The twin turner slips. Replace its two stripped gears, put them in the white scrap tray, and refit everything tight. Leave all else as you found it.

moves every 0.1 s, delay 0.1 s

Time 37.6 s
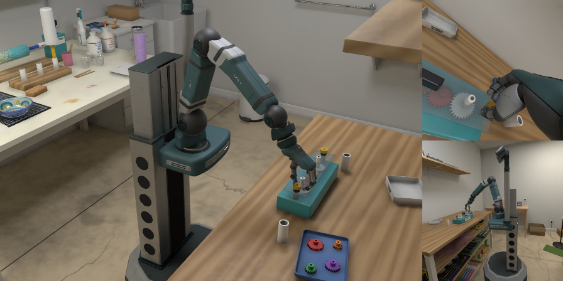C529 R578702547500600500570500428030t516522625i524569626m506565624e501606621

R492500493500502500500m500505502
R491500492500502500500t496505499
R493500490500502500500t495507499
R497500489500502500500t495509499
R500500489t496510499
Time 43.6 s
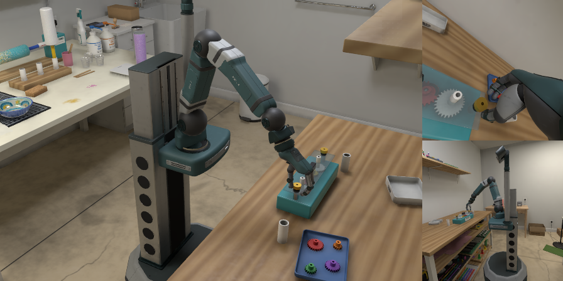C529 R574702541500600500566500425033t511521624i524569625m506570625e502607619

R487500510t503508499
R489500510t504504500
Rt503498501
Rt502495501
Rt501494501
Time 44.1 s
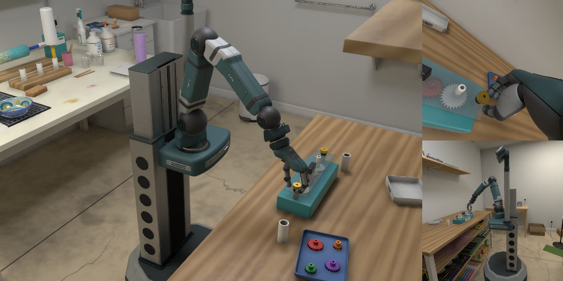C529 R571702544500600500565500424025t515529624i524569625m506570625e499606622

R499499501
R497499506
R495499511500499500500
R501500510500498500500
R508500508500497500500
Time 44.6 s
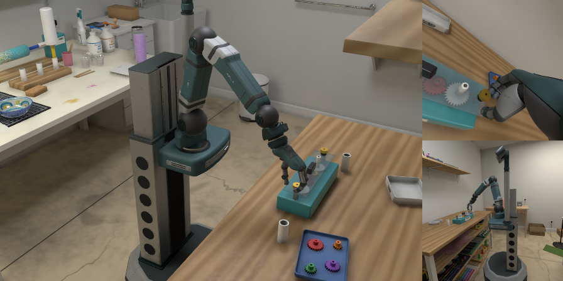C529 R570702546500600500566500425033t515525624i524575626m506570625e498605623

R511501508500497500500i499492499
R509500509500497500500i499492499
R507500510i499492499
R507500511501498500500m500497499
R505500511500498500500m500495499
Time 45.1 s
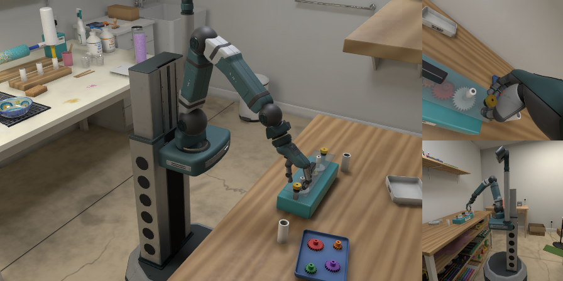C529 R574702550500600500569500428032t515524624i523568625m506575626e498605624

R503500510500498500500i500501500m500492499
R503500504i501503500m500491498
R505500495m500490498
R507501486500501500500i500502500m500491497
R507500481500502500500m500494498
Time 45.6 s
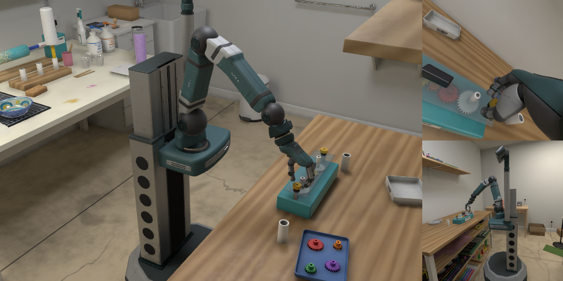C529 R577702551500600500571500429029t515524624i524568625m506568625e499605624

R502500484500502500500m500499500
R496500490500502500500m500504501
R492500493500502500500
R491500492500502500500t495505499
R493500490500502500500t494507499
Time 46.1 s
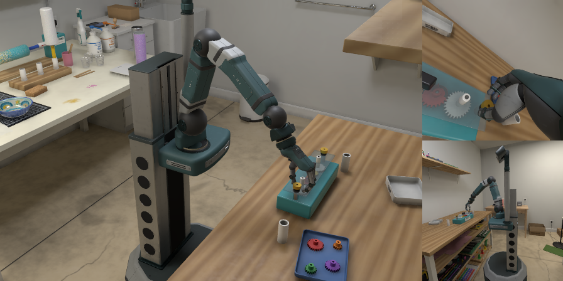C529 R576702545500600500568500426035t519519625i523569625m506568625e502606620

R497500488500502500500t494509499
R500500489t496510498
R500499493499501500500t499511498
R493499503
R485500512t503508499
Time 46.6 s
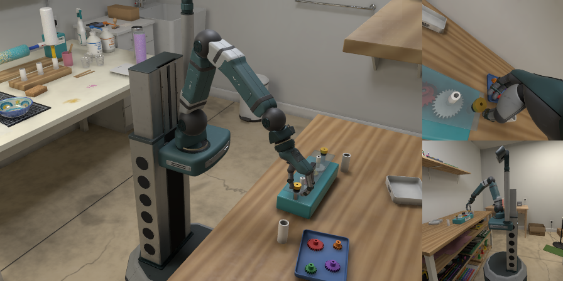C529 R574702541500600500566500425029t511525624i523569625m506569625e502607618

R485499516t503503500
R492500515500500500500t503497501
R502500510500498500500t502495501
R509501508t501495501
R511501508501497501500i501493500
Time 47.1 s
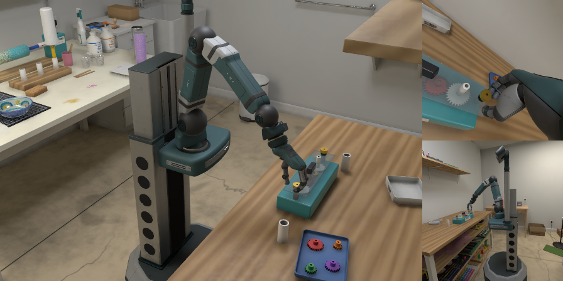C529 R571701547500600499567499425030t515527624i523575626m506569625e497605624

R509501509501497501500i501492499
R508500510500497500500t500499500i500493499
R507500512500497500500i499494499
R505501512i499498500
R503501510500498500500i500502500m500493499
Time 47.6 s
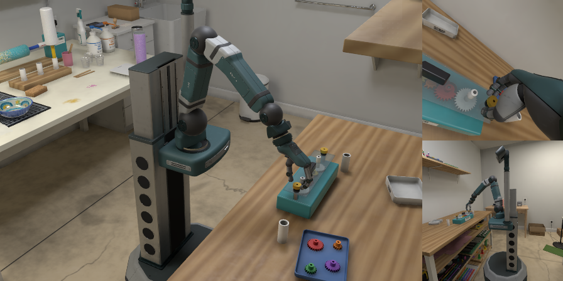C529 R575701551500600500570500429031t515524624i524566625m506575626e498605624

R503501503m500492498
R505501495i500503500m500491498
R507501486501501500500m500491498
R507500481501502500500m500494499
R502500484500503500500m500499500
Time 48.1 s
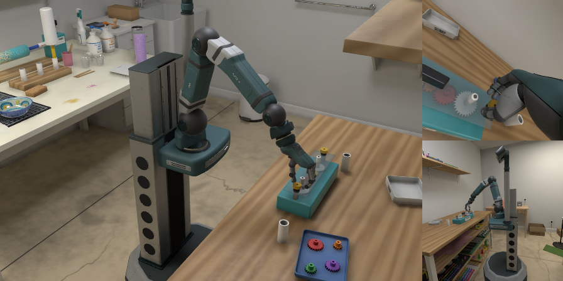C529 R578702549500600500570500429028t515524624i524569625m507566624e500606622

R497499490m500503501
R493499493500502500500m500504501
R491500492500502500500t496505500
R493500490500502500500t495507499m500502500
R497500488499502500500t495509499
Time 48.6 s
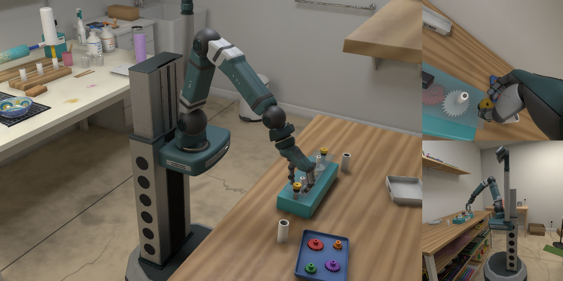C529 R575702544500600500567500426036t517518625i524570625m507569625e501606620

R500500489t496510498
R500500493500501500500t499511498
R494500503500501500500t501510498
R487500510t503508499
R489499509t504504499
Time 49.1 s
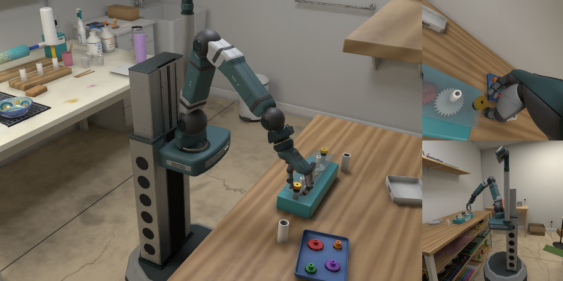C529 R573702542500600500566500424026t512528623i524570625m507570625e501607619

R495500504t503498501
Rt502495501
R500500500t501494501
hold
hold
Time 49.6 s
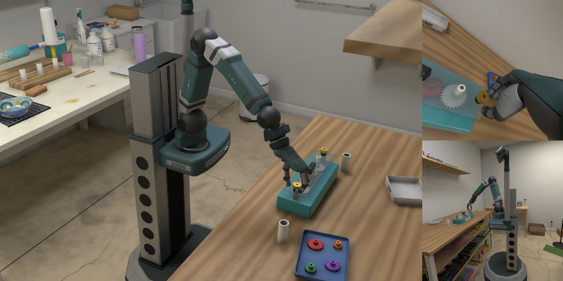C529 R571702544500600500566500424029t515525624i524570625m507570625e499606622

R497500506
R494500512500499500500
R500499512500498500500
R508500509500497500500i500495500
R511501508500497500500i500491499
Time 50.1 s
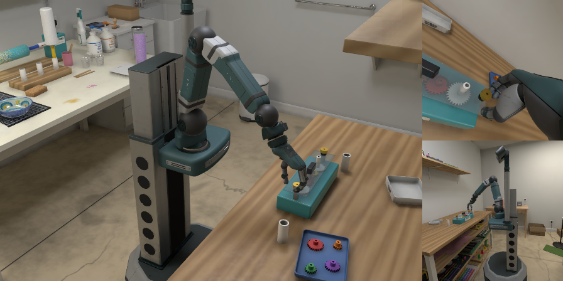C529 R570701547500600500567500425034t515524624i523577626m507570625e497605624

R509500509500497500500i500490499
R508500510i500491499
R507500512501497500500m500496500
R504501512i500495499m500494499
R503501510500498500500i500502500m500492498
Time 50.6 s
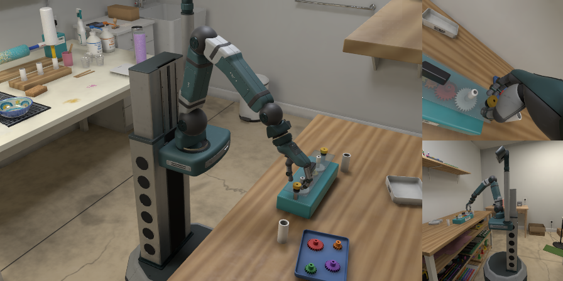C529 R575701551500600500570500429032t515524624i524566625m506576627e498605624

R504501503i500504500m500490497
R504501495m500489497
R499500487500502500500m500490497
R492499483500504500500m499493498
R486499482500506500500
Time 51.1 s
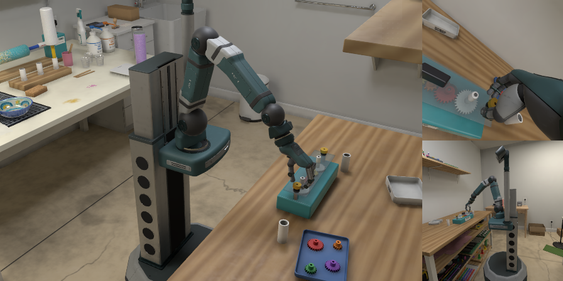C529 R576702549500600500570500428030t515524624i524569625m507569625e499606623

R483500483500506500500m499495499
R488500490m500499500
Rm500504501
R500500499m500505501
hold
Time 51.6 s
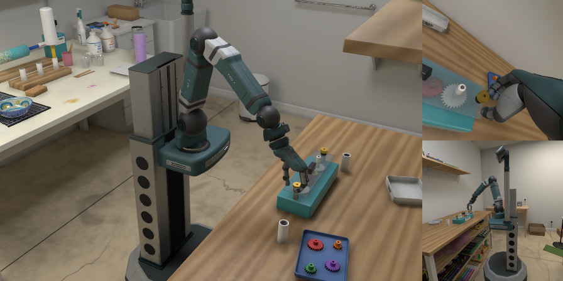C529 R571702544500600500565500424028t515524624i524569625m506566624e499606622

hold
hold
R505500504504506496500
R510500508507512492500
R508500506507516489500
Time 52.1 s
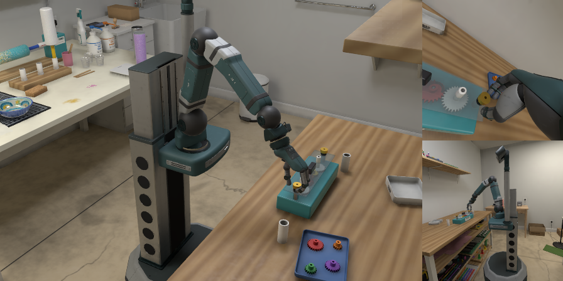C529 R572702545504600503561500421030t515524624i524569625m506569625e499606622

R502500502507517488500
R497500500507518488500
R497500499506518487500t500504500i500496500m500496500
R497500499505517486500
R497501500504516487500
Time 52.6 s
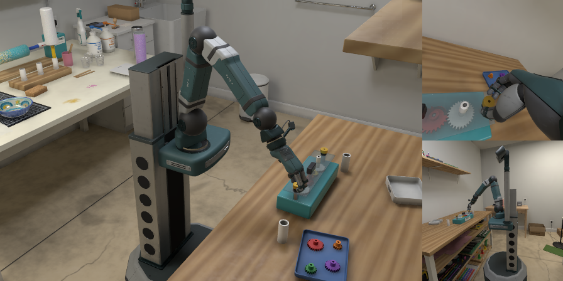C529 R574702546528595510533500406027t515525624i524568625m506567625e498605623

R498501500503509492500t500499500i500496500m500496500
R500501500500501499500i500496500
R502499500497489509500t500499500i500501500m500501500
R503498500494479518500t501506499i499500500m500500499
R504498501491473520500t501511498i499497499m500497499
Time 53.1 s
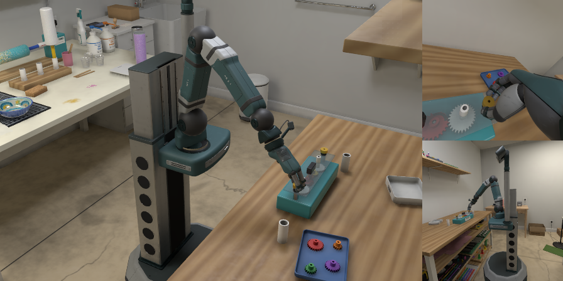C529 R574701546529595510532500405025t515525624i524565625m506565625e497605624

R505499501489471519500t501510498
R504498502487470517500t500506499i500497499m500498500
R504499503486470516500t500507498i500497499m500498499
R503499504485470514500t499509498i500496499m500497499
R503499504483470513500t499510497m500496498
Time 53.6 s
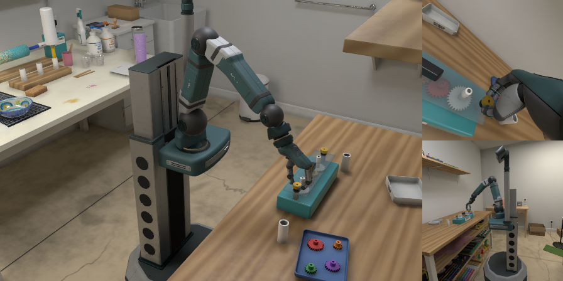C529 R574701547495600493576500435021t516528624i524564625m506564625e499606622

R502499505480471511500t499507499i499497500m500497499
R501500505480473509500t499508498i499497499
R501500503487483505500t499509498
R501500501495494502500
Rt499512497i499494499m500495498
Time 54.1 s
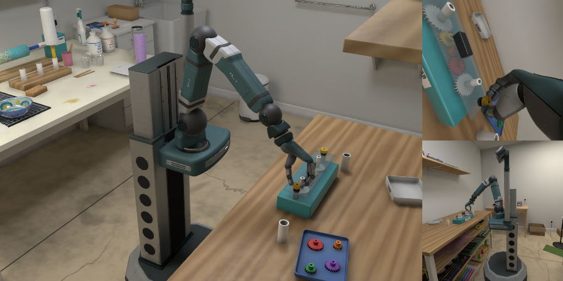C529 R574701547489592461596500472021t516528624i524564625m506563625e498605625

Rt499513497
Rt499510498i500495499m500496499
R500501500t500503499i500499499m500499500
R499502500503503499500t500499500i500502500m500503501
R499502498512515495500t500497500i500504500m500505501
R499501496521527491500t500495500i500505500m500506500
R498501495524534487500
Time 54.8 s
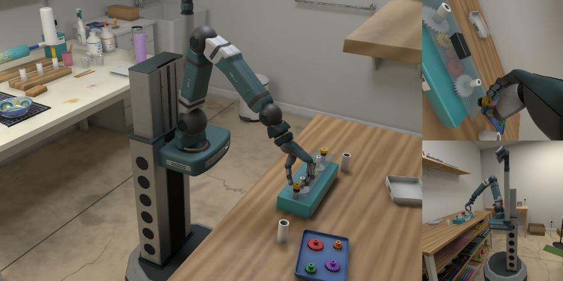C529 R574701547489593465595499468022t516527624i524565625m506563624e498605624

R497500495522537484500m500504500
R496500496519537481500t500499500i500502500
R495500497516537479500t499506500i500496501m500497501
R494501498514536476500i500496500
R493501499511533475500
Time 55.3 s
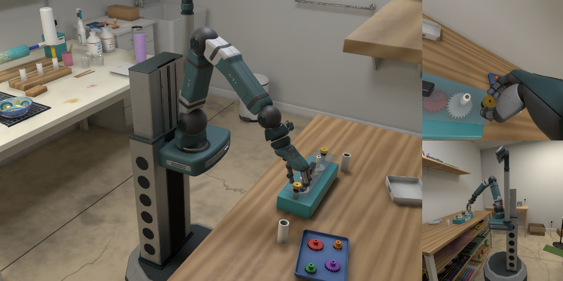C529 R574702547513599507551499414031t516523624i524570625m506570625e499605623

R495501499506520484500t500505500i500494500m500495500
R499500500502505496500t501502500i500499500m500498500
R502499500497490509500t501506498i499497499m500497498
R503498500494479517500t501511497i499495498m500495497
R505498500491473520500t501513496i499494498m500494497
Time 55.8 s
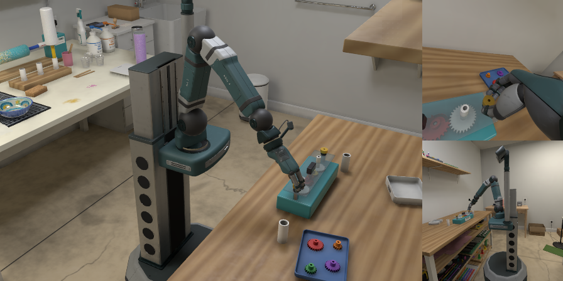C529 R573702547533594509528500404023t515528625i524566626m506566626e497605624

R505498501489471519500i499493498
R504498502487470517500
R504498503486470516500
R504498504484470514500
R503499505483470513500
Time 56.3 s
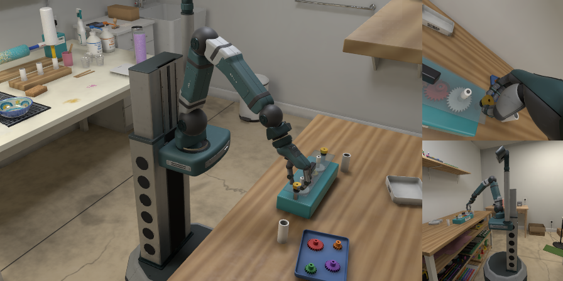C529 R574701547497600496572499431021t515529624i524565625m506564625e499606622

R502499505481471511500
R501499506480473509500
R500499505486483505500
hold
hold
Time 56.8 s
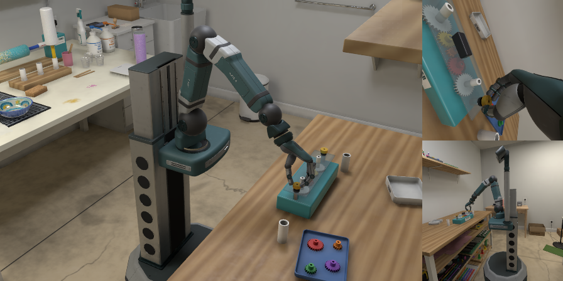C529 R574701547489592462596499471020t515529624i524565625m506563624e498605625

Rt500513497m500498500
Rt500510498i500495499
R501502500501501500500t500503499i500498500m500499500
R501503500503503499500t500499500i500501500m500501500
R500502498512514496500t500497500i500504500m500504500
R499502496521527491500t501496500i500506500m500506500
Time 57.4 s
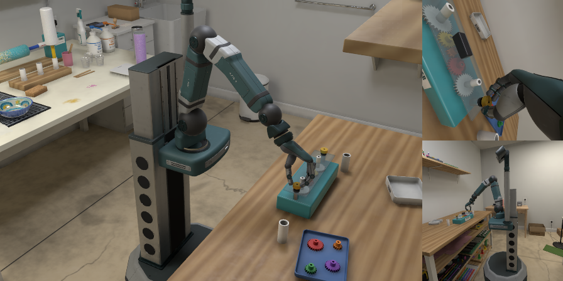C529 R574701547489592462596499471022t515527624i524565625m506562624e498605625

R498502495524535487500i500504500
R497500495522537484500
R496499496519538481500m500502501
R495501496517538479500t500506500i500496500m501498501
R494501497514537476500
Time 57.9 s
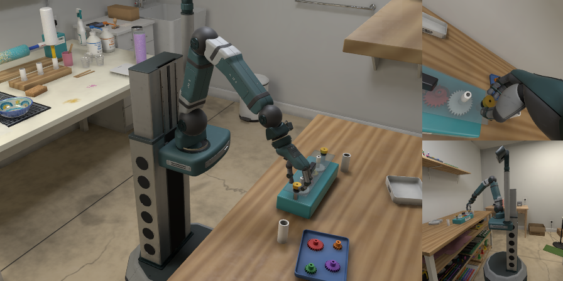C529 R574701547509600505557499418031t515523624i524570625m506569624e499606622

R493501499511533475500i500496500m501496500
R495500500506520484500t500502500i500496500m500496500
R499500500501505496500t500500499i499500500m499500500
R502500499497490509500t500505499i499497499m499498499
R503498500494479517500t501510497i499496498m500496498
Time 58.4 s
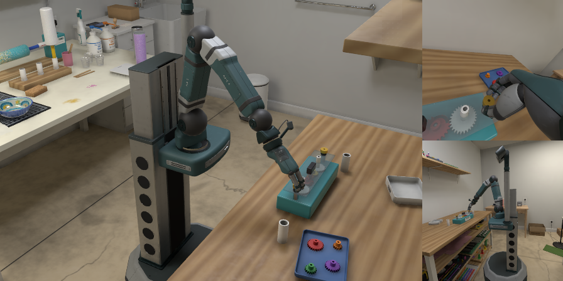C529 R573702547536593509525500403024t515527624i524567626m506566625e496605625

R504498500491473520500t501514497i500494499m500494498
R505498501489471519500t501512497i500494499
R504498502487470517500m500496499
R504498503486470516500
R504498504484470514500t500512497
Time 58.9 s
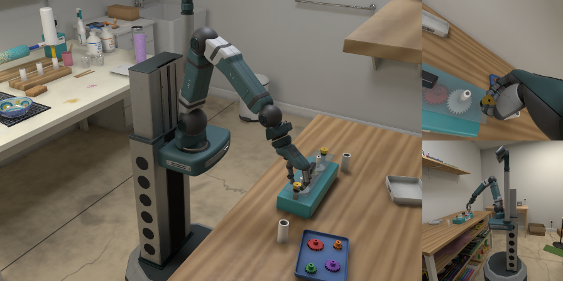C529 R574701547500600499569499427020t516530624i524566625m506565625e499606622

R503499504483470513500i499494498m500495498
R502499505480471511500
R501500505480474509500
R501500504487483505500
R501500502
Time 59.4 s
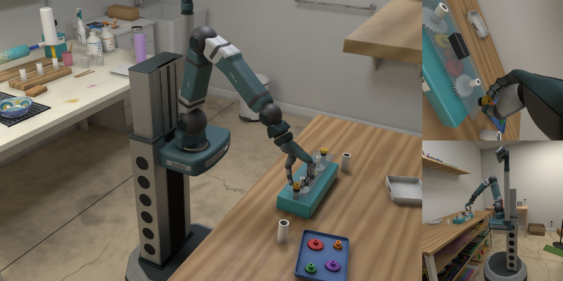C529 R574701547489592463595499470020t516529624i524565625m506564624e498605625

Rt499513496i499495499
hold
Rt500510497i499496499m500498499
R500501500t500504499i500499500m500499500
R500502500503503499500t500499500i500501500m500501500
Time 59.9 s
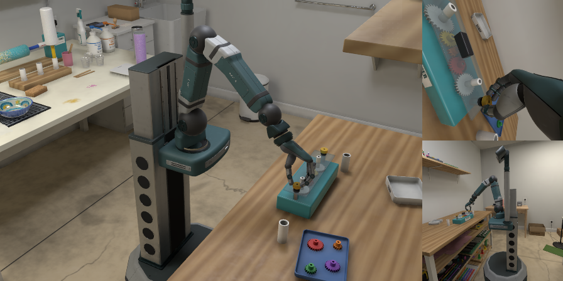C529 R574701548489591461596500472020t515529624i524565625m506563624e498605625

R500502498512515495500t500497500i500504500m500504500
R499501495521527491500t501495500i500505500m500506500
R498501494524534487500t501494500i500506500m500507501
R497500495522537484500t500496500i500503500m500506501
R496499496519538481500m500503501
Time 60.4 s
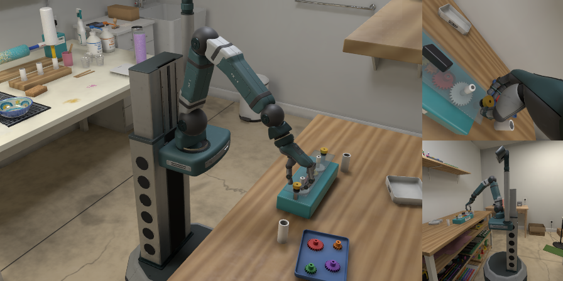C529 R574701547495600492577499437032t516523625i524570625m506570624e499606623

R495500496517537479500t499507500i500496501m500496501
R494501498514536476500t499506500m500496501
R493502499511533475500t500506500i500496500m500495500
R495501500506520484500t500505500i500494500m500494500
R499500500502506495500t500505500i500494500m500494500
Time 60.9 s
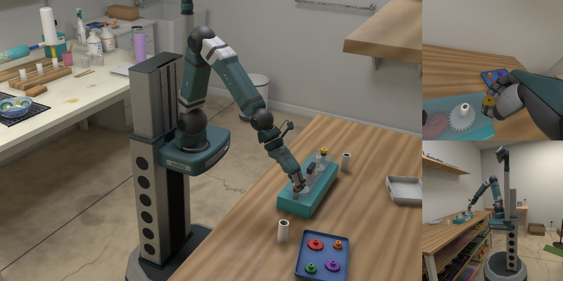C529 R573702547536593509524500403024t515528625i524567626m506567626e497605624

R502499499498491507500t500501500i500498500m500499500
R503498500495481516500t501505498i499497498m500498498
R504498500492476518500t501511496i499496497m500496497
R504498501491474517500t501514496i499494498m500494498
R504498502490474516500m500495498
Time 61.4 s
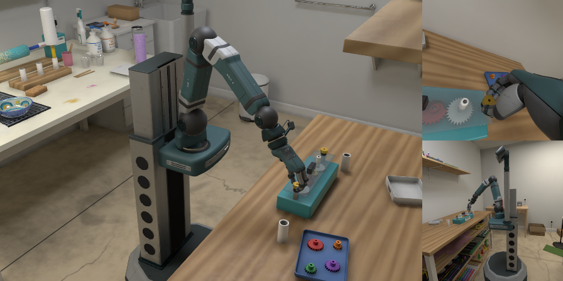C529 R574701547516598508548499412021t516529624i524566625m506565625e498605623

R504498502489474515500i499493499
R503499503487473513500
R502500503487475511500
R501500502491484507500
hold
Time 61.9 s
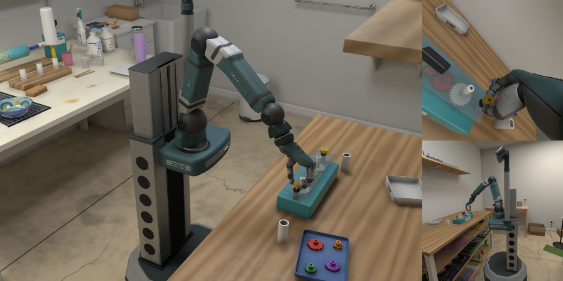C529 R574701547493599490580500440020t516530624i524566626m506565625e499606623

hold
hold
R500493500
R499486499501501500500
R497482495501504499500
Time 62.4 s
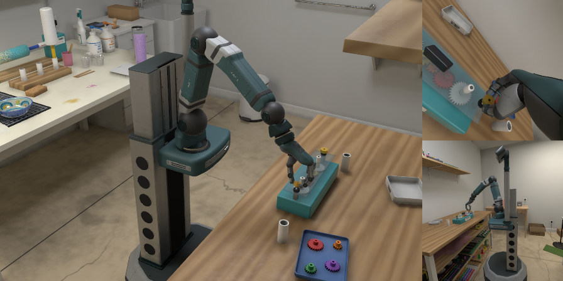C529 R574699547491599486583500444020t516530624i524566626m506565625e499605623

R495483491502507497500
R491491485503512495500
R487500481505515494500
R486509477505517493500
R485516476505518493500
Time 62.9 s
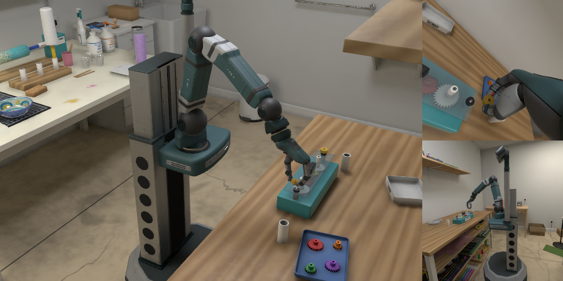C529 R570695541497600494571498429020t516530624i524566626m506565625e497605624

R484525477505518493500
R485533479504516493500
R488541483503513494500
R491546487502509496500
R494544492501505498500
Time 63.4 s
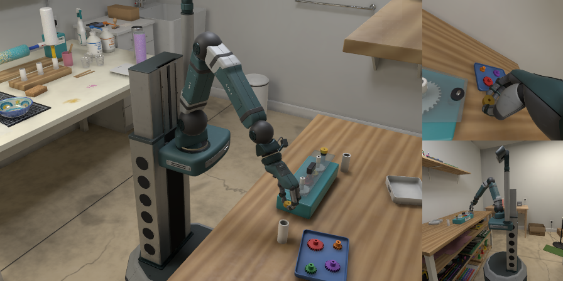C529 R564711531508600501548497412020t515530624i524566626m506565625e502608614

R496538496500503499500
R498526499
R499516500t500509498i499495499m500496499
R500508500t500503500i500498500m500499500
Rt500499500i500501500m500501500
